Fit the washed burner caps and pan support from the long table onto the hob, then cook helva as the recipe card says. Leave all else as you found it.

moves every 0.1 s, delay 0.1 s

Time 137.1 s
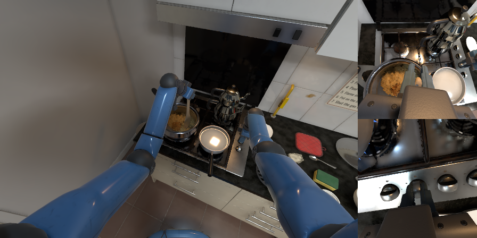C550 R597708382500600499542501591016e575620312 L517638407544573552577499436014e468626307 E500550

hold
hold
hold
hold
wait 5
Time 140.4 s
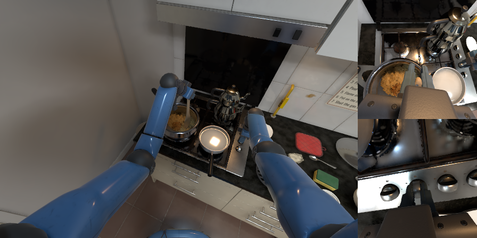C550 R597708382500600499542501591016e575620312 L517638407544573552577499436014e468626307 E500550

hold
hold
hold
hold
hold
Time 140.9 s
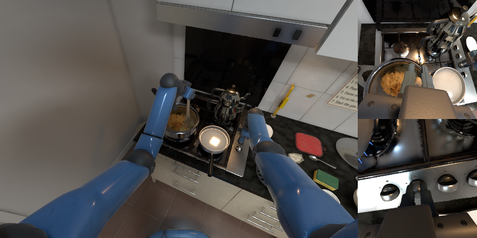C550 R597708382500600499542501591016e575620312 L517638407544573552577499436014e468626307 E500550

hold
hold
hold
hold
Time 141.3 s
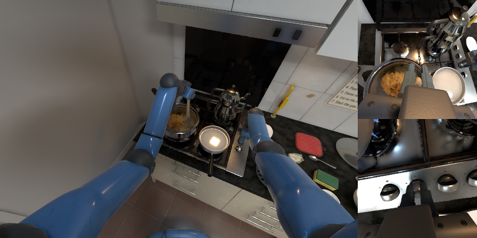C550 R597708382500600499542501591016e575620312 L517638407544573552577499436014e468626307 E500550

hold
hold
hold
hold
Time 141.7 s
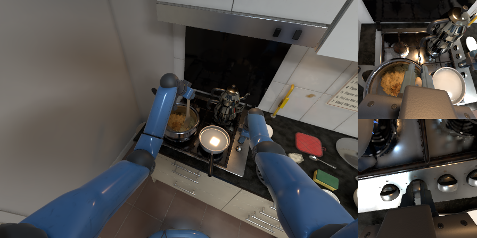C550 R597708382500600499542501591016e575620312 L517638407544573552577499436014e468626307 E500550

hold
hold
hold
hold
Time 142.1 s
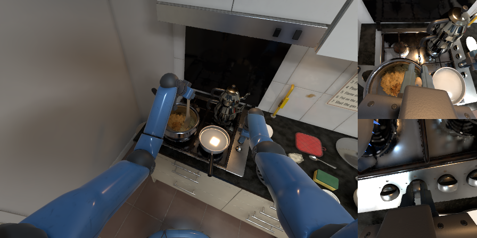C550 R597708382500600499542501591016e575620312 L517638407544573552577499436014e468626307 E500550

hold
hold
hold
hold
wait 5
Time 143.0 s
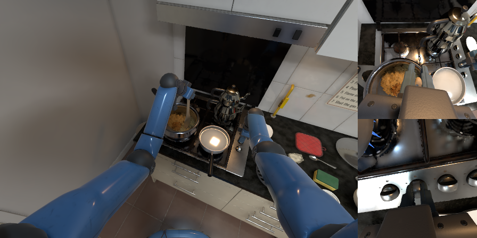C550 R597708382500600499542501591016e575620312 L517638407544573552577499436014e468626307 E500550

hold
hold
hold
hold
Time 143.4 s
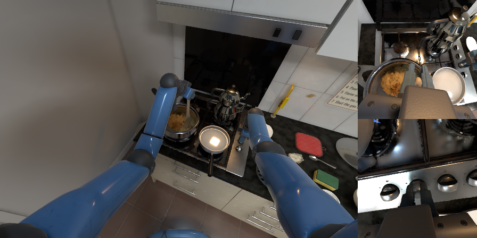C550 R597708382500600499542501591016e575620312 L517638407544573552577499436014e468626307 E500550

hold
hold
hold
hold
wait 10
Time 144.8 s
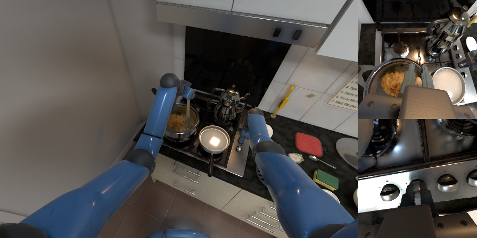C550 R597708382500600499542501591016e575620312 L517638407544573552577499436014e468626307 E500550

hold
hold
hold
hold
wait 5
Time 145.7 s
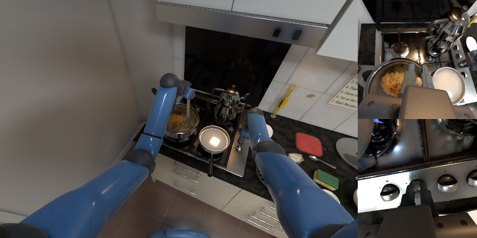C550 R597708382500600499542501591016e575620312 L517638407544573552577499436014e468626307 E500550

hold
hold
hold
hold
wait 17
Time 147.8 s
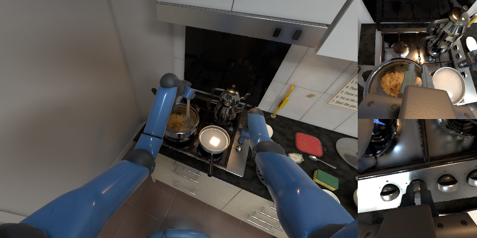C550 R597708382500600499542501591016e575620312 L517638407544573552577499436014e468626307 E500550

hold
hold
hold
hold
hold
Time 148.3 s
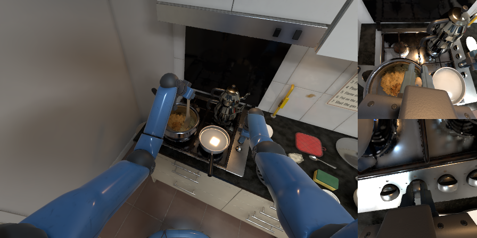C550 R597708382500600499542501591016e575620312 L517638407544573552577499436014e468626307 E500550

hold
hold
hold
hold
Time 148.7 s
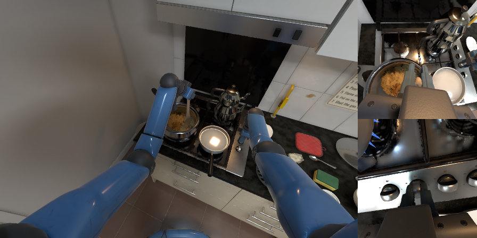C550 R597708382500600499542501591016e575620312 L517638407544573552577499436014e468626307 E500550

hold
hold
hold
hold
